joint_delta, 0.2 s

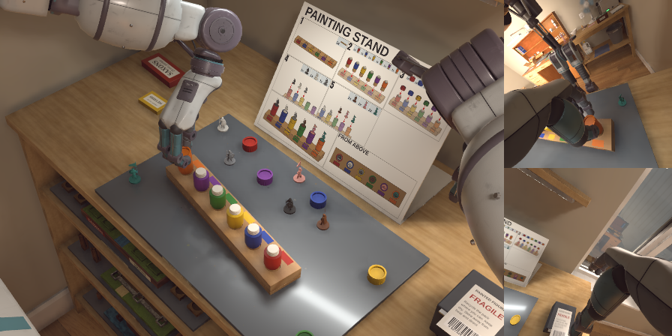R joints 105 55 -92 115 54 -74 72, 704 -208 400, 12 1 -99, 99 -10 12, 119, tips 21 -14 152, 30 130 154, 6 130 155. L joints 87 52 -101 82 115 -92 -130, 580 357 98, 1 0 -100, 91 40 1, 21, tips 30 -37 153, 35 -81 155, 7 -76 152. Torso joints 561. Camera 55 -473 997, 46 55 -70, 76 -64 0

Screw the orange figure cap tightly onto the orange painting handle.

R502499501500500499500500t500500500i500500500 L498498497497498499497485t496472490i497515496m501508497
